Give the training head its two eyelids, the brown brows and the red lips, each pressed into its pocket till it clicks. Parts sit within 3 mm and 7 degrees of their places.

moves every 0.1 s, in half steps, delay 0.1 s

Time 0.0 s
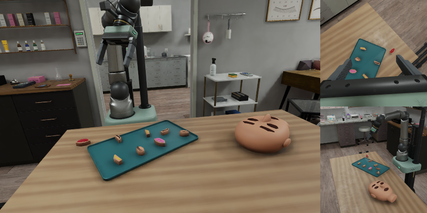C520 R460516400472585456412495547110e438470508

hold
R503506499498504499500
R506518496497512501500
R510532489494520504500
R514544483492528506460
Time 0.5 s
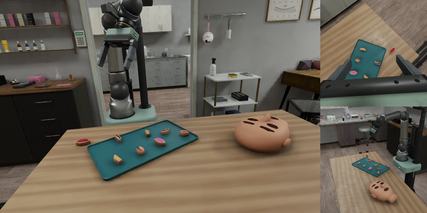C520 R461518400468584457415495553110e439470507

R516552484490534505460
R516556482490536505464
R516556482491534508500
R516558482493536508500
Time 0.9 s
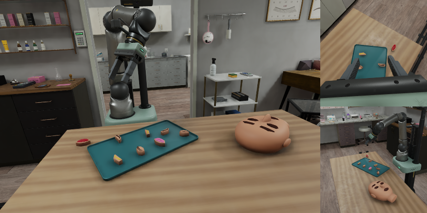C520 R465530396454580461432497573056e444472497

R518556483493536508500
R516556482493536510500
R516556482493536510500
R516556482493536508500
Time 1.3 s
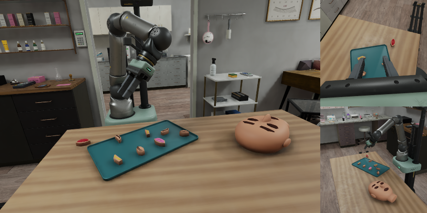C520 R468543392439574472455497589045e452477482

R516556482495536509500
R516558482496536511500
R516558482496536511500
R516556482496536511500
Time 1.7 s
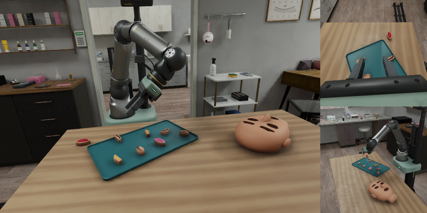C520 R472555388427568488481498598045e463486467

R516556482498536512500
R516558482499534510500
R516556482499534510500
R516554484501534511500
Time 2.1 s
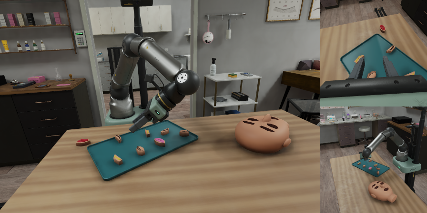C520 R476568384421561508509499600045e473502453

R513546487501528509500
R507534490500518506500
R504520495501510504500
hold
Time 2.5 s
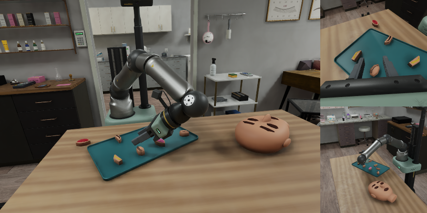C520 R478577381420556523528500596045e480519442

hold
hold
hold
R500518500498504499494
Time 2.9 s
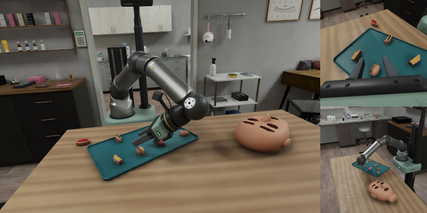C520 R478577381420556523528500596045e480520442

R499536502498506499500
R499540502500504500500
R499532502500504500500
R500520500
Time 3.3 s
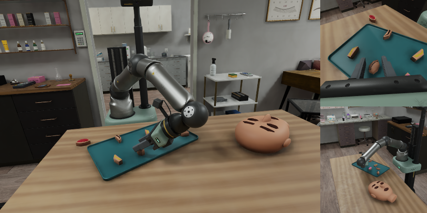C520 R478584382421556526531500595039e480522440

R500508500
R500504500
R500502500
hold
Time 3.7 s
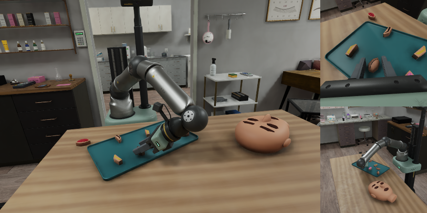C520 R478586382421556526532500595039e480524439

R500500500500500500461
R500500500
hold
hold
hold
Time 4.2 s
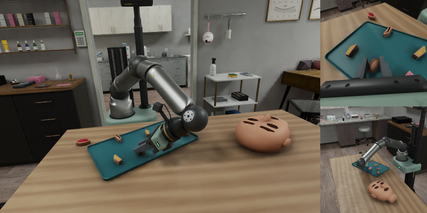C520 R478586382421556526532500595028e480524440

hold
R502488501500498500500
R506478500500494500500
R514470502500486500500
R522468505500478500500
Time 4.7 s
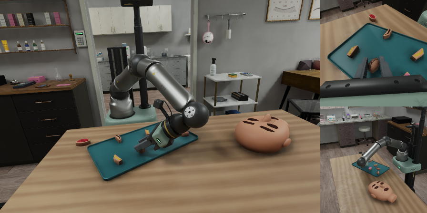C520 R480582382420556522527500596028e481521442

R529468507500470500500
R534472505500466500500
R538476506500464500500
R538478506500462500500
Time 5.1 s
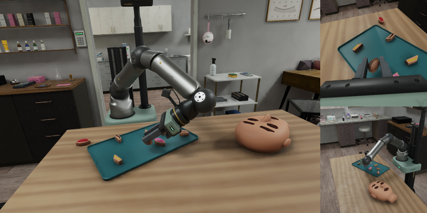C520 R486576383417556505506500600028e483514447

R537480508500462500500
R537484508500464500500
R537484508500464500500
R538486506500462500500
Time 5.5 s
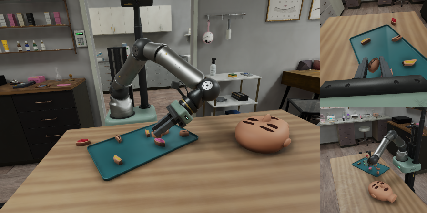C520 R494572385419556481477500597028e484506456

R538486506500462500500
R537488508500464500500
R537488508500464500500
R537490508500464500500
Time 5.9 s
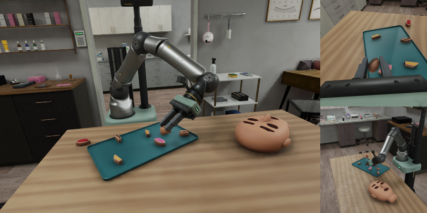C520 R502569386428556459451500587028e483499463

R537490508501462498500
R538490506501462498500
R537490508500464500500
R537492508500464500500
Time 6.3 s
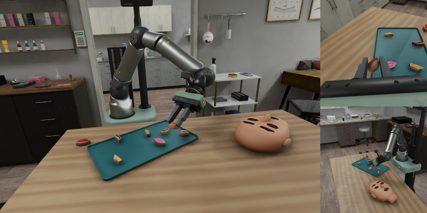C520 R512567388445556438426500567028e480492471

R535490507500464500500
R536492505500462500500
R538494506500462500500
R537492508500464500500
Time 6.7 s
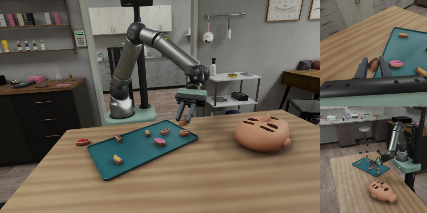C520 R519565389462556426411500546028e476488475

R535492507500464500500
R536492505501462498500
R538494506501462498500
R537494508500464500500
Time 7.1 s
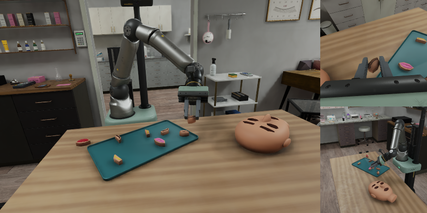C520 R527564391484556419402500519028e472484479

R537494508500464500500
R535494507500462500500
R535494507500462500500
R537496508500464500500
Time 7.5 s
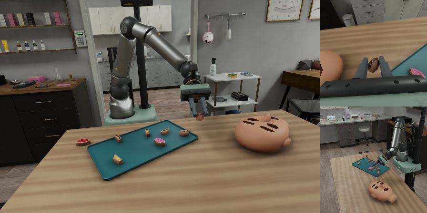C520 R536562392507556417400500491028e468481482

R538496506500464500500
R538496506500462500500
R538496506501462498500
R537494508501462498500
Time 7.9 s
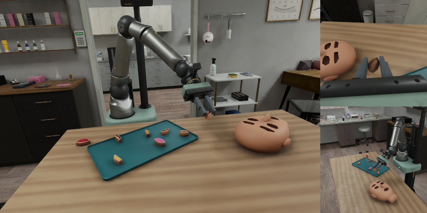C520 R544561394530556423407500463028e464480483

R535494507500462500500
R537496508500462500500
R538496506500464500500
R538496506500464500500
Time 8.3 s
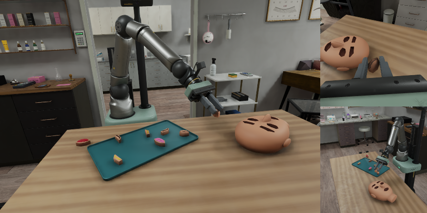C520 R553561396551556435421500438028e462479481

R538498506500462500500
R536498505501462498500
R536496505501462498500
R538494506500462500500
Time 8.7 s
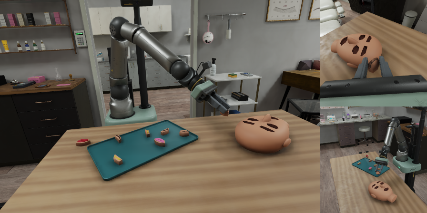C520 R561560397567556452442500419028e457482472

R539496508500464500500
R537498508501464498500
R536500505501464498500
R534502505500466500500
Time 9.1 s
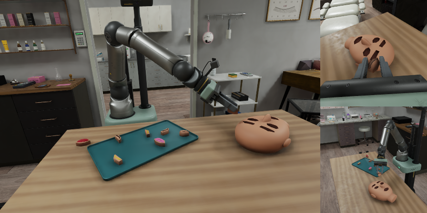C520 R570560399579556475470500405028e454490458

R525504506500474500500
R516506503500484500500
hold
R502500501500498500500
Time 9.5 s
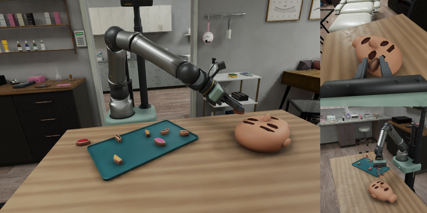C520 R574560399581556486483500401028e455493453

hold
hold
R520506498
R541510496
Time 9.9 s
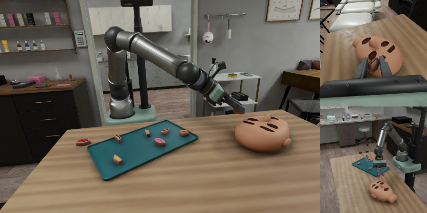C520 R574560399582556486483500401028e455494453

R556514497e556516503
R558512498e559518506
R542520499e540520498
R520524498
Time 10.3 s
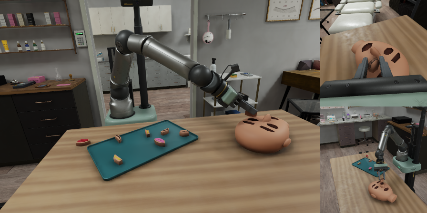C520 R586564399581556487484500401028e466498453

R505520497
R503516499
R500514500500502500500
R500514500
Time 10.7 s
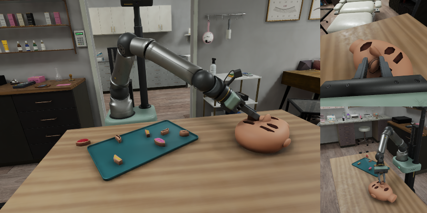C520 R587568398582556486483500401028e468500451

R500508500
hold
hold
R500500500500500500510
R500500500500500500505
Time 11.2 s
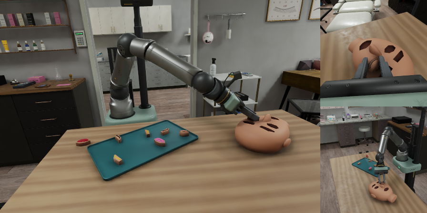C520 R587569399581556486483500402028e468501451

hold
hold
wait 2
R500494500
R500482500
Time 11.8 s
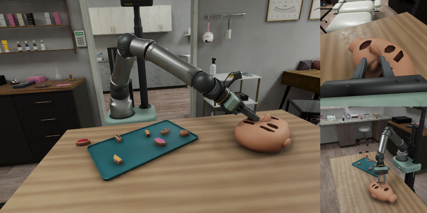C520 R587569399581556486483500402033e468501451

R497478501
R494486500
R494494500
hold
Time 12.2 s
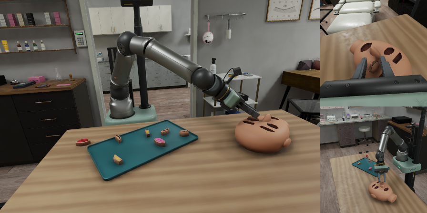C520 R587566399581556486482500402033e468499453

hold
R500502500500500500467
hold
hold
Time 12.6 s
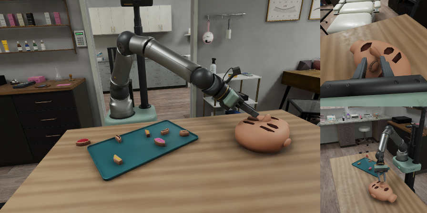C520 R586566399581556486483500402019e468499453

hold
hold
R500508500
R500518500
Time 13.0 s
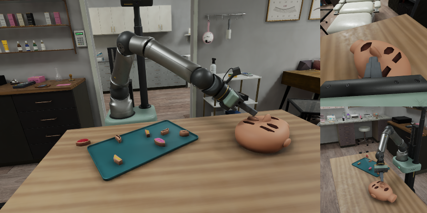C520 R586566399581556486483500402000e468499453

R501526498
R500530500
R500542500
R498552499
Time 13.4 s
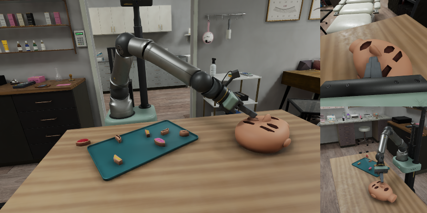C520 R586568399583554485482499402000e467501450

R498554499
hold
hold
hold
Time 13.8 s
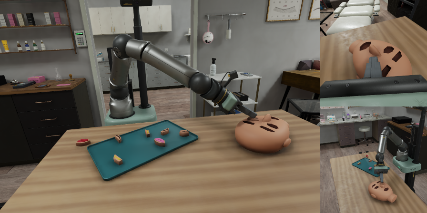C520 R586568398584552484482499402000e465502448

R501520503
R499490502505498510500
R490474505502494507500
R472466508501490504500
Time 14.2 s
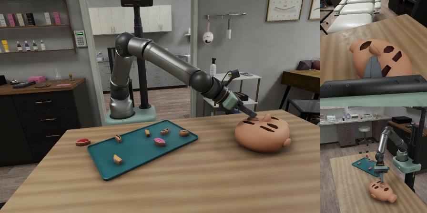C520 R586566399582555486483500401000e466500451

R444478511501480504500
R421490517501472504531e436482490
R405498520501468504500e428486487
R402504523501464504500e434490491
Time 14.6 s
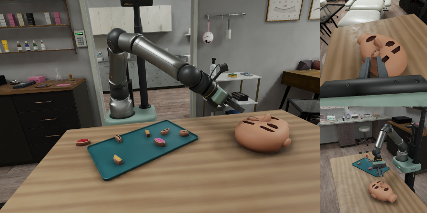C520 R572562402582557499499500400029e458496452

R400508524499464504500e439494495
R398512522499464504500
R400516522501464504500
R402518523501464503500
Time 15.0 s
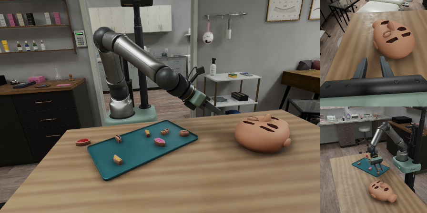C520 R550564406577560520526499403031e444494451

R400518524499462502500
R398520524499462504500
R400524522499464504500e479498501
R400528522499464504500e485498501
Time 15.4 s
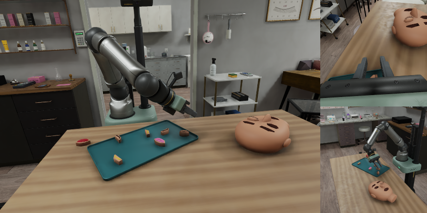C520 R528569412568562540551500414031e435494450

R407530522499466504500e493498502
R414530519499470504500e494500500
R439528514499476502500e493504496
R461524509500484500500e500504494
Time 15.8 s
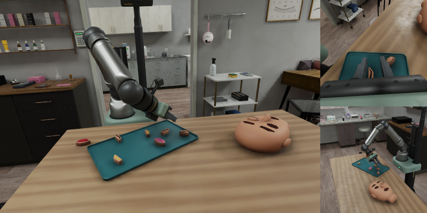C520 R507575416554564554570500429031e433493450

R484514505e505502497
hold
hold
hold
R501506498498506499494
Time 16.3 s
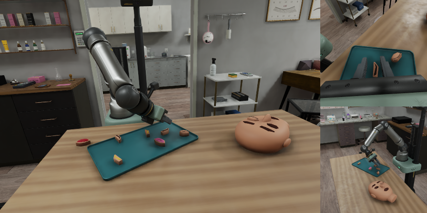C520 R505577417553564556573500431031e433494450

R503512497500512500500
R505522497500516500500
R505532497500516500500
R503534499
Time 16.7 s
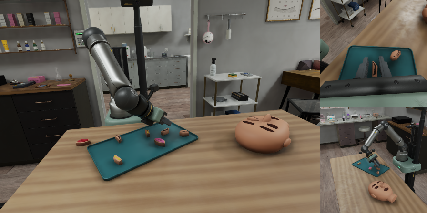C520 R506580416557564552567500426025e433493451

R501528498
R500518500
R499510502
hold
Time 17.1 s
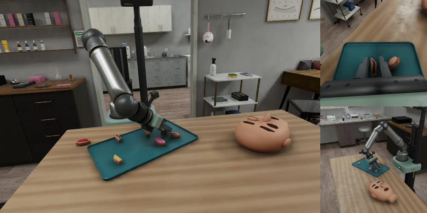C520 R506586416559564550564500424025e432495449

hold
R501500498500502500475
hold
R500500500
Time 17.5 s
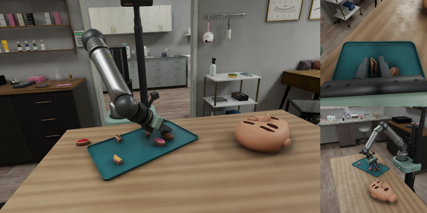C520 R506586416559564549564500423025e432495448

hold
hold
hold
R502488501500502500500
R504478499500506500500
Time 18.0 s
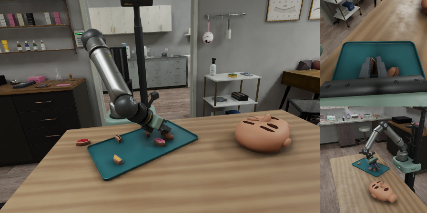C520 R506586416559564549564500423014e432495448

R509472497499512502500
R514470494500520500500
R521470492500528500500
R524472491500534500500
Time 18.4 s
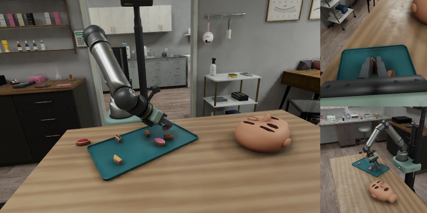C520 R509580415564564541554500416014e432491453

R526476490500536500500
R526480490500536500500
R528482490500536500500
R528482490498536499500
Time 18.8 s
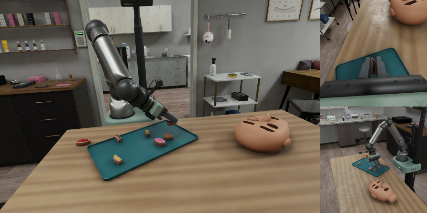C520 R515575413573564523529501404014e433485461

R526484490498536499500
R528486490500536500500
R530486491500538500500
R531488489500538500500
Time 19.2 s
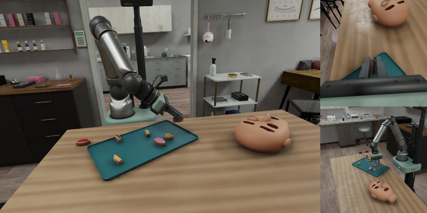C520 R521571411576564501502500400014e435480470

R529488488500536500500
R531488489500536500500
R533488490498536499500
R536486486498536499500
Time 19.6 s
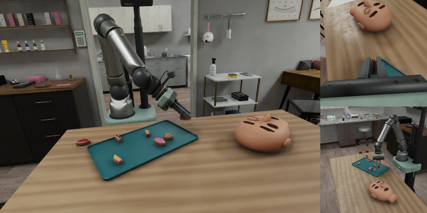C520 R528569408574564480474500404014e439477476

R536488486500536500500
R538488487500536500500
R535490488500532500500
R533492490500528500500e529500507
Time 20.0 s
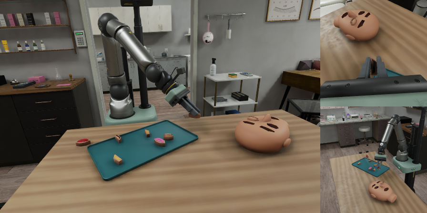C520 R536566405566564461449500414014e443477479

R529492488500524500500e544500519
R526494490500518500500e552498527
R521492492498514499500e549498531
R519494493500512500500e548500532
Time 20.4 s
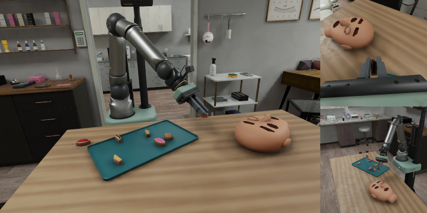C520 R542565403559564451435500424014e452477482

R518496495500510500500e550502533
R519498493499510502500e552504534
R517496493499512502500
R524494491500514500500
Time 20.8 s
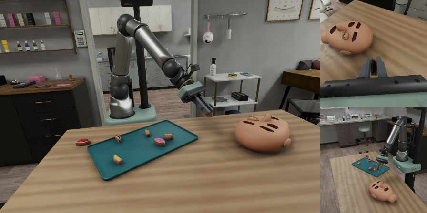C520 R546564402554565446429500429014e463477489

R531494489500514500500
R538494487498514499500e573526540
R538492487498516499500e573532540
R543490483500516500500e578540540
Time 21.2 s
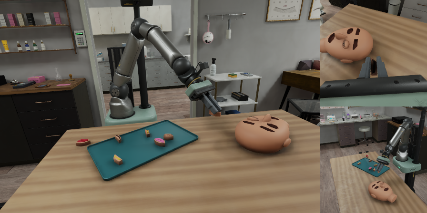C520 R554562399547564440421500439014e482483501

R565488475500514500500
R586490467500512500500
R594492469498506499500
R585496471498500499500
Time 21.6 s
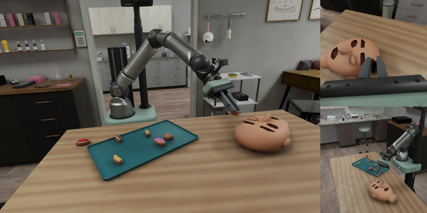C520 R569560393542565436417500445014e498494505

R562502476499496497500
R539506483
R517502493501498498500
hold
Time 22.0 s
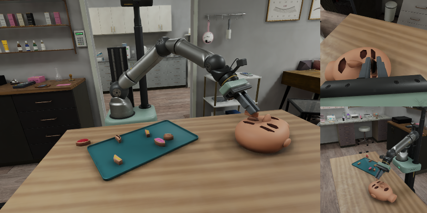C520 R581561389543564436417500444014e508505502

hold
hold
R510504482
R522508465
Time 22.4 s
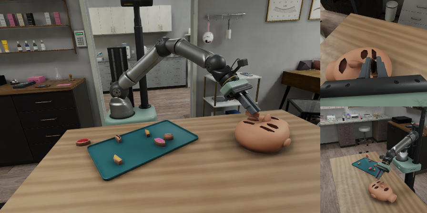C520 R582561389544564437418500443014e509505501

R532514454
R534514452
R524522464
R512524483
